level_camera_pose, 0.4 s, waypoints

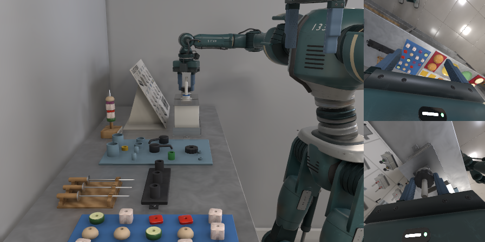R 19 299 1602, 1 100 0, 94 -1 -34, 45. L 234 47 684, 0 100 0, 28 0 -96, 110. Base. Camera 1341, 0 27 96, 100 0 0
R505575650501600500594499466045 L558512421500600500528500404110 B500500500

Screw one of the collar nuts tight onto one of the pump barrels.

R505575650501600500541500409041
